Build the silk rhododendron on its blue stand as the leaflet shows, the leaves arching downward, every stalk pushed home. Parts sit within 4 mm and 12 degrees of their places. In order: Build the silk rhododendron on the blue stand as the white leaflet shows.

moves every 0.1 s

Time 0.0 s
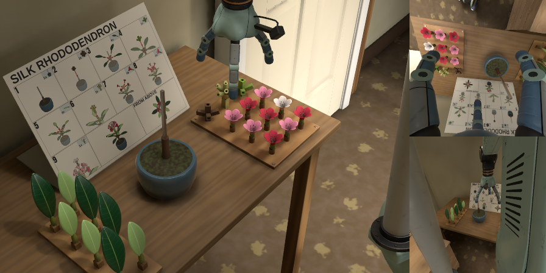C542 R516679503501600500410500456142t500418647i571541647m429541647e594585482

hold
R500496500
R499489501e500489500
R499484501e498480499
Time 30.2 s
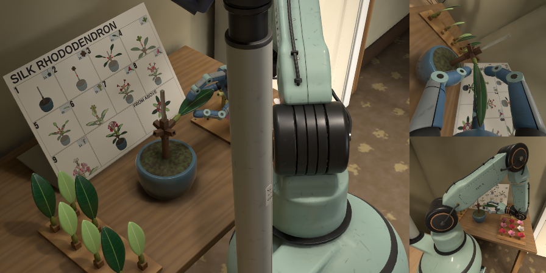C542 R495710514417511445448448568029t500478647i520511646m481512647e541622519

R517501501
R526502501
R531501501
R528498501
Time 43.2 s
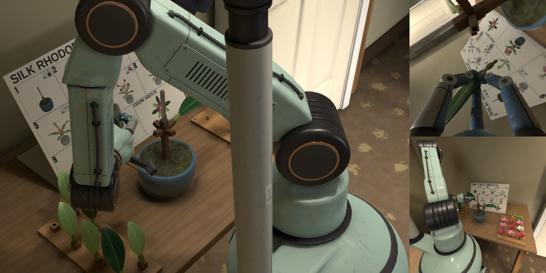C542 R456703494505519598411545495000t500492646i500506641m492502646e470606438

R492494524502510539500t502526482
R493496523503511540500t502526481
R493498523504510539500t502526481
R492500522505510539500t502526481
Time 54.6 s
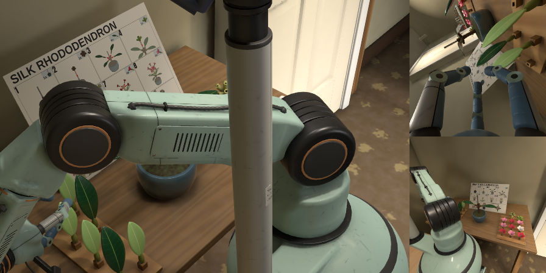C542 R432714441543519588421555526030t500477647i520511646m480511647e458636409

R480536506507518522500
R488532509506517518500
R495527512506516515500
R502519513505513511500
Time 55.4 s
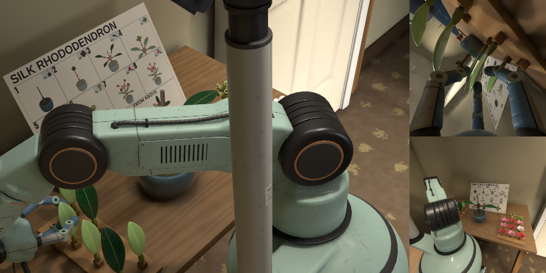C542 R432731450567524571425519564030t500477647i520511646m480511647e451656420

R508499506501502499500
R504499502
hold
hold
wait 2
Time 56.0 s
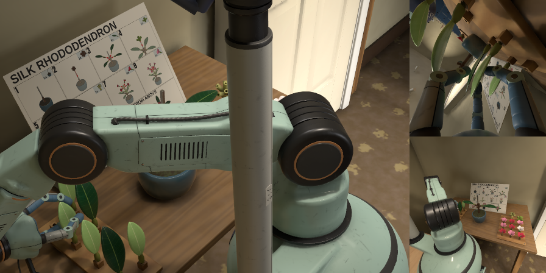C542 R434731451568523570426519565030t500477647i520511646m480511647e451654421

R506502505501499500500
R513504510
R514504513
R513504513
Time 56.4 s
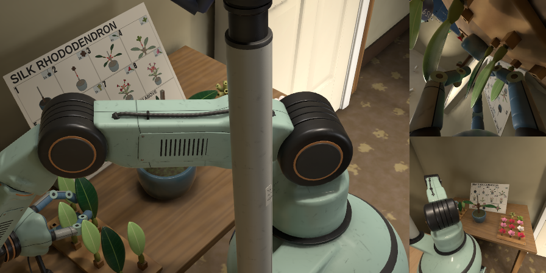C542 R437732454567523571426519564030t500477647i520511646m480511647e451652423

R511504510
R509502507
R505500503
hold
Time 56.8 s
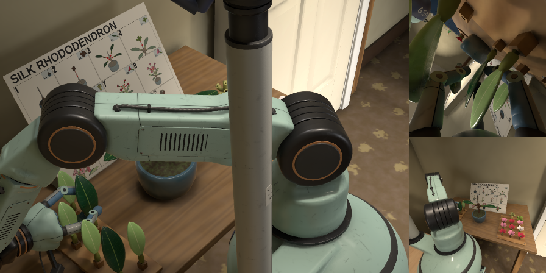C542 R442733458567523571426519564030t500477647i520511646m480511647e451649425

hold
Rt500505500i496498500m504498500
hold
Rt500505500i496498500m504498500
Rt500505500i496498500m505497500
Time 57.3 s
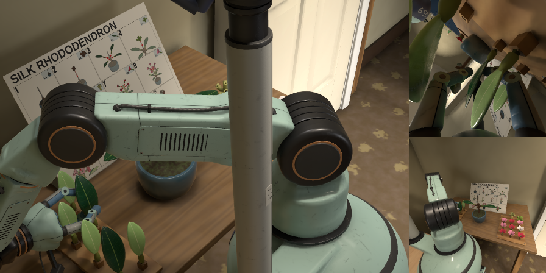C542 R442733458567523571426519564022t500481647i516510646m484510647e451649425

Rt500505500i496498500
Rt500505500i496497500m505497500
Rt500505500i496497500m505497500
Rt500505500i496497500m505497500
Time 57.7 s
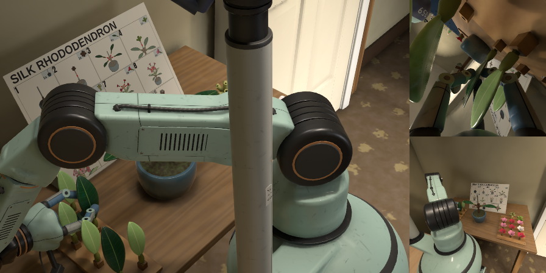C542 R442733458567523571426519564011t500487647i513507647m488507647e451649425

Ri495497500m505497500
Rt500500499m501499499
Rt500503498i498499498m503498498
Rt500513493i488492492m513491491
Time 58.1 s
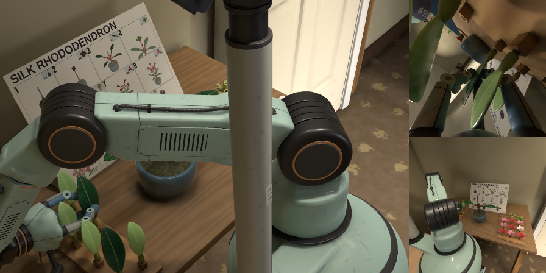C542 R442733458567523571426519564006t500488647i509506647m491506647e451649425

Rt500522488i478486483m523486483
Rt500527483i473483477m528482476
Ri475483478m526482477
hold
hold
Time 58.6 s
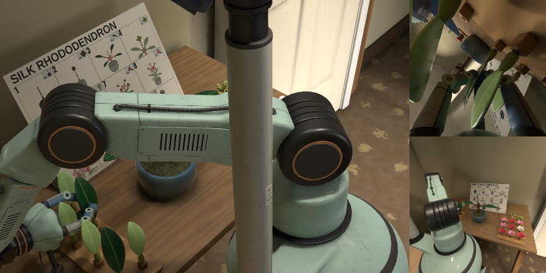C542 R442733458567523571426519564000t500491646i506505645m495505645e451649425

R500494501
R499487501
R498484501
R498484502499500499500i476482478m524481477
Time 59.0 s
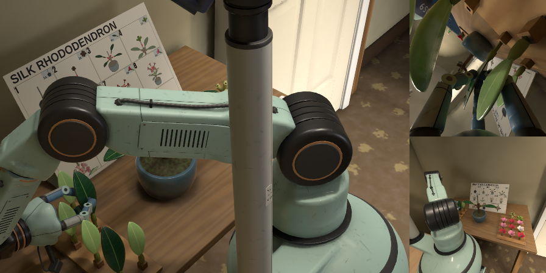C542 R441729458567523571426519564000t500491646i506505645m495505645e452646425

R496487506496500495500
R492490511493501492500
R488490520486502487500
R486487527479503483500
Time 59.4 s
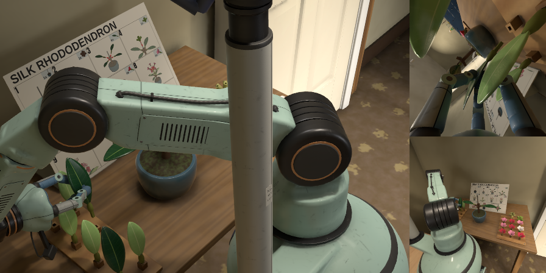C542 R438723463571523567430535562000t500491646i506505645m495505645e452645430

R488481529474505486500i477481479m524480478
R493475529474505490500
R500473533477503491500
R507476538482501491500
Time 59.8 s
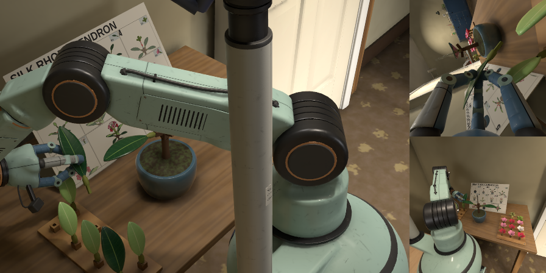C542 R435714476580532551443568546000t500491646i506504645m495504645e453640442

R515481547486497488500
R521486555488493483500
R525491558490491479500
R526494556492491477500i478481479m523480478
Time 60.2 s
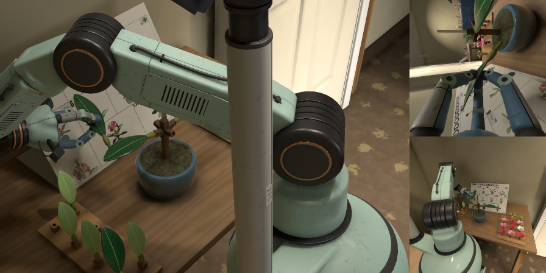C542 R443707498582523552459587528000t500491646i506504645m495504645e456636455

R526497547493491477500
R524500537495492479500
R520502522497494485500
R516503510498496491500
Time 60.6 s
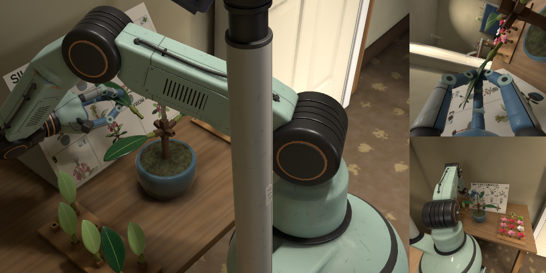C542 R453706515581504559484597516000t500491646i506504645m495504645e458638463

R511503500499498496500t500526483m522480479
R507503496
R503502496
hold
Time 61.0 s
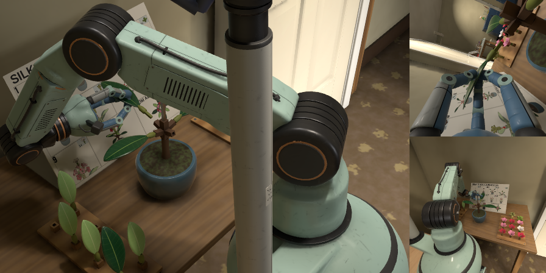C542 R457707515580501561487598515000t500491646i506504645m495504645e458637463

hold
Rt500526482i479481480m521480479
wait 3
R503502497501501496500
R506504495502503494500
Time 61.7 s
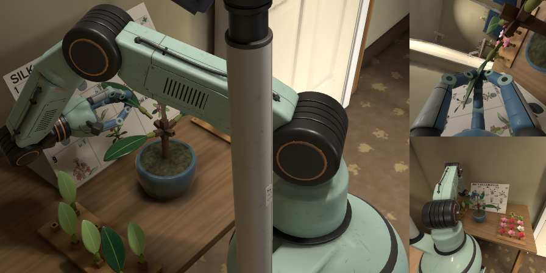C542 R457707514580499560489598516000t500491646i506504645m495504645e458638463

R507505496502504496500i480481481m521479480
R507503497500505499500
R505501498
hold
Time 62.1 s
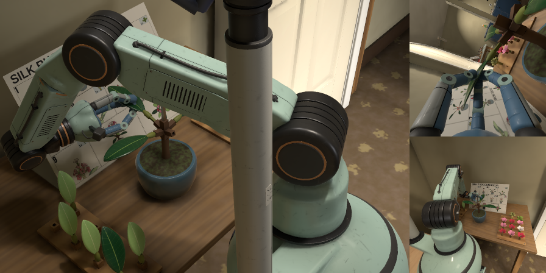C542 R460708512583496555493598517000t500490646i506504645m495504645e457640464

hold
hold
Rt500527481i480480481m520479480
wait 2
R503502498499501499500
R505504495497501499500
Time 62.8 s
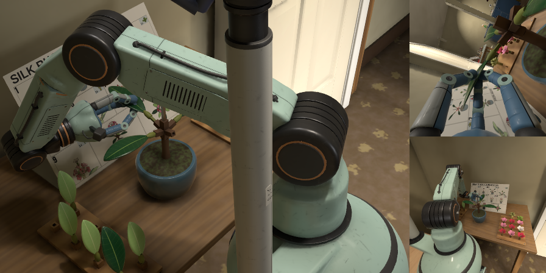C542 R461709512584496555494598517000t500490646i506504645m495504645e457640464

R505505494497500498500i481480482m519479481
R505505494497500498500
R502503496498500498500
R500501499t500521487i486485487m517487487
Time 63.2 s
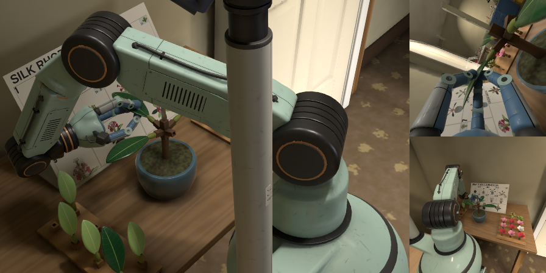C542 R462710510583496555497599513000t500490646i506504645m495504645e457641463

Rt500508496i495495496m505494496
Rt500499500i501501500m499501500
R500500500t500497500i503502500m497501500
Rt500496500i504502500m496502500
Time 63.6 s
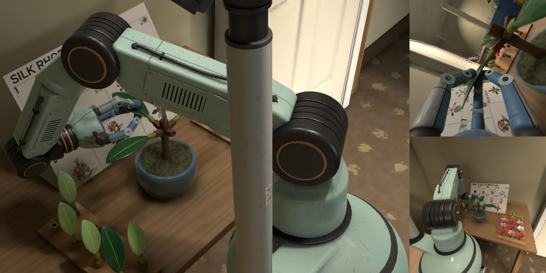C542 R462711510583495555497599513003t500488647i507505645m493505646e457641463

Rt500489499i510505501m487507500
Rt500489499i510505501m487507500
Rt500494500i508504501m491504501
hold
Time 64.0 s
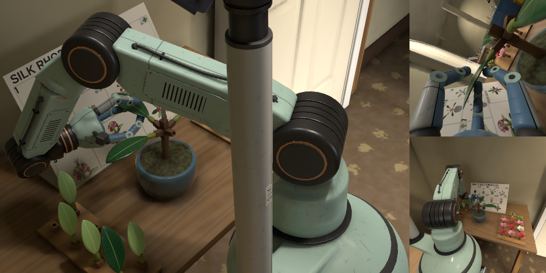C542 R462711510583495555497599513026t500477646i516510646m482511646e457641463

hold
hold
Ri501500500
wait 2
R495501497t500499500i502501500m499501500
R489502493
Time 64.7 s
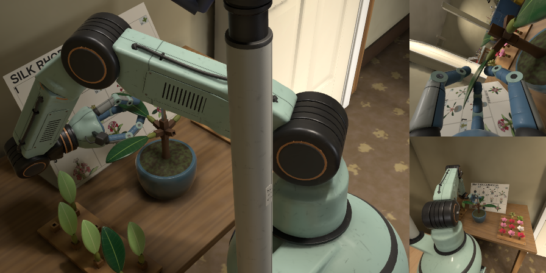C542 R462711509583496555497599513030t500477647i520511646m480511647e457641463

R485501490
R483499488500499501500
R484497488500499503500
R486495489501501507500t500502500i499500500m501499500
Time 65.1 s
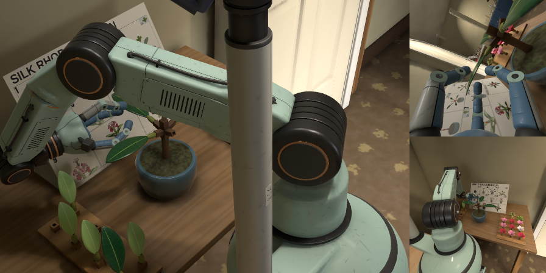C542 R455710505583497556495599513032t500476647i521512646m479512647e455643459

R489490484505506515500t500501500
R491486476509511522500
R488485464512511525500
R484487452513509525500
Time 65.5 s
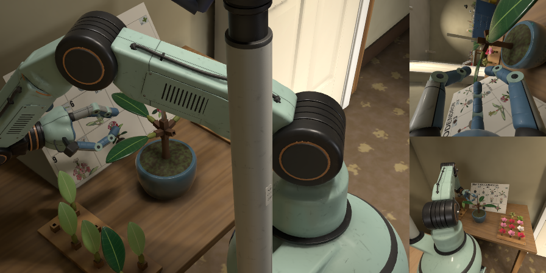C542 R451707496587513547473594523030t500477647i520512646m480511647e456635455

R482492442512504521500
R483497438511501517500
R486502436510499514500
R489506436510497512500
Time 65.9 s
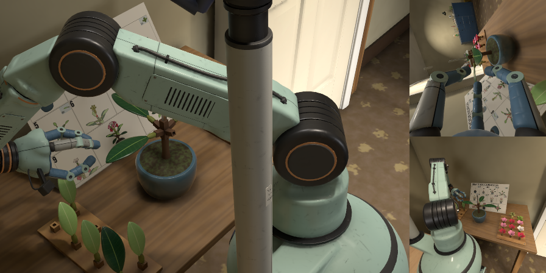C542 R443705468581532549447574541030t500477647i520512646m480511647e457628439

R493510436511496511500
R497513436511497511500
R502518437512498512500
R506523439514499512500
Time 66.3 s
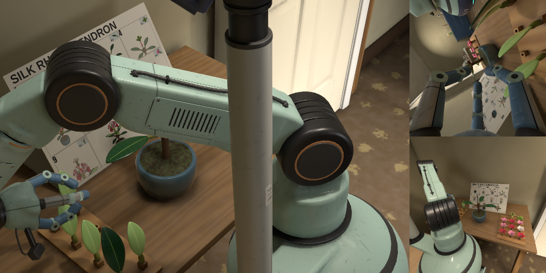C542 R441710440572535559433555549030t500477647i520512646m480511647e458629420

R511529445516500513500
R515532452516502513500
R517531465514503512500
R517527478511504510500
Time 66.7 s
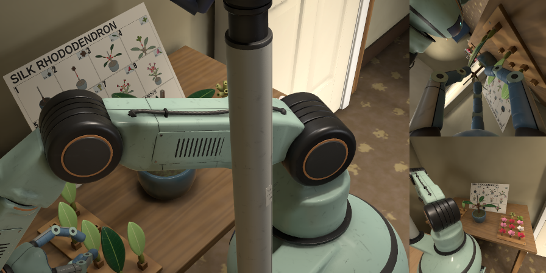C542 R447723420567533567426529560030t500477647i520512646m480511647e458639404

R513518491507503506500
R508509500
hold
hold
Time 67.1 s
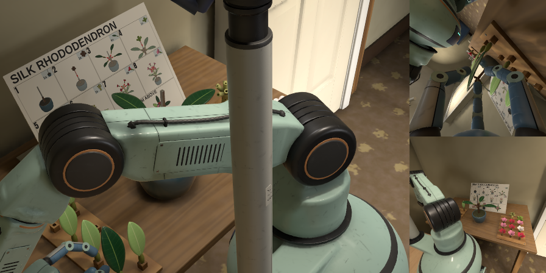C542 R451728418567533567426521564030t500477647i520512646m480511647e459641402

hold
hold
R500500500
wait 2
R506503506
R512506511500501500500
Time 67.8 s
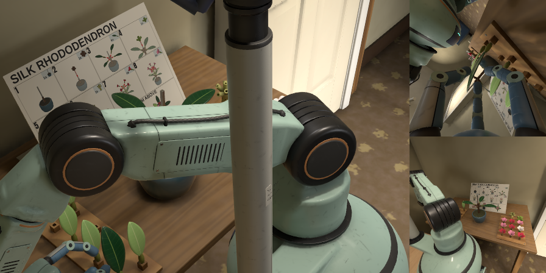C542 R451728418567533567426521564030t500477647i520512646m480511647e459641403

R514507513
R513506512
R511504509
R509503506
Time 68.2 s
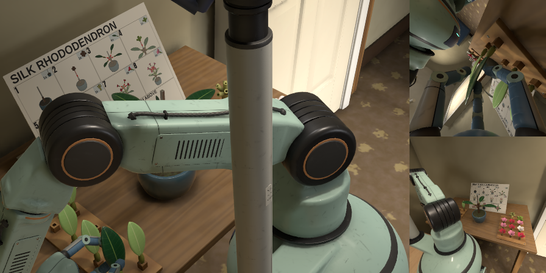C542 R458731424567533566426521564030t500477647i520512646m480511647e458638405

R505502503
hold
hold
Rt500506500i496498500m504498500
hold
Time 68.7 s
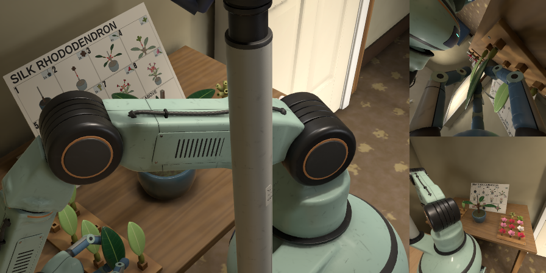C542 R459732424567533566426521564028t500479647i519511646m481511647e458638405

Rt500506500i496498500m505498500
Rt500506500i496497500m505497500
Rt500505500i496497500m505497500
Rt500506500i496497500m505497500
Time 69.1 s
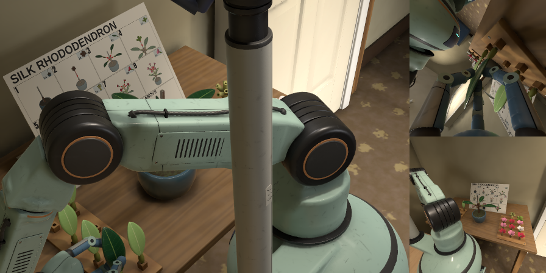C542 R459732424567533566426521564014t500487647i514508647m487508647e458638405

Rt500506500i496498500m505497500
Rt500506500i496498500m505497500
Rt500505497i495497497m506496496
Rt500514491i484490489m517489488
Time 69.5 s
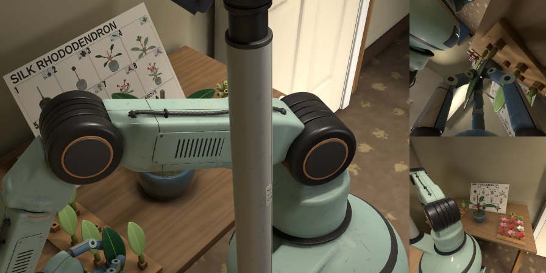C542 R459732424567533566426521564008t500490648i511507647m490507648e458638405

Rt500522485i475484480m526483478
Rt500525483i476483480m525482478
Ri478484482m523482479
Ri479484482
Ri477484480
hold
Rm522481480
R500496501
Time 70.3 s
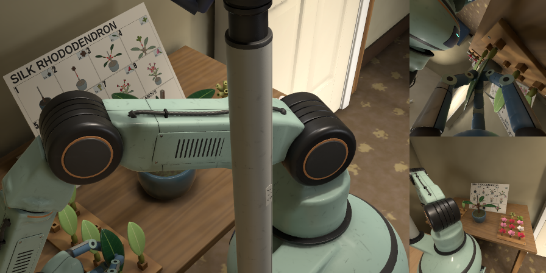C542 R459732424567533566426521564000t500492646i506506644m495506645e458638405

R499490501
R499483501
R499479502
R501472506497505499500m521480480
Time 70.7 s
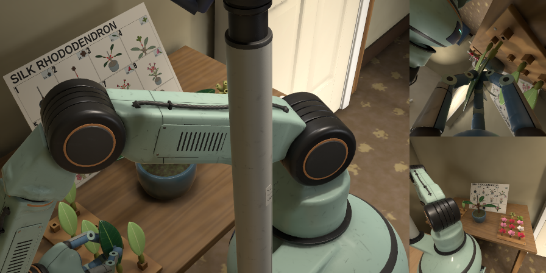C542 R458726425567533566426521564000t500492646i505506644m495505645e460632406

R506464514492513497500
R511460520487519496500
R514462523484523497500
R516465523481525498500
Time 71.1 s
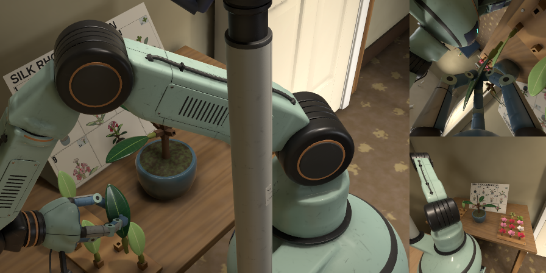C542 R463709432582540540446536576000t500492646i505506643m495505645e464617422

R517468522480525499500
R517470521480525500500
R517473519480525502500t501525483m520479480
R517476518481525504500
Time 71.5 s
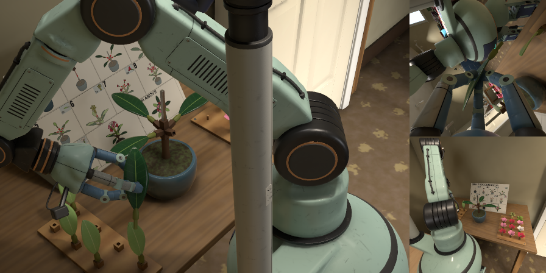C542 R470696439589546495474559576000t500492646i505506643m495505645e473603443

R517477518481525506500
R517479517482524507500
R518482517482524509500
R520486517484524509500
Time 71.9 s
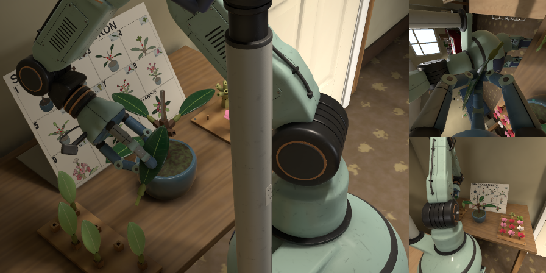C542 R477687446573547451492577563000t500492646i505506643m494505645e487593458

R521490517485524510500t501525483m519479481
R521495517487524510500t501525483
R521499516488525509500t501525483m519478481
R521503516490525508500t501525483
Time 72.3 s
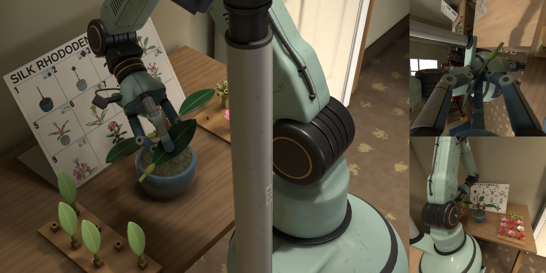C542 R486685452541542419501588547000t500491646i505506643m494505645e501588470

R521506515491525506500t501525482
R521509514491526505500t501525483
R520512513492527505500t502525482
R519513513493528504500t502526482
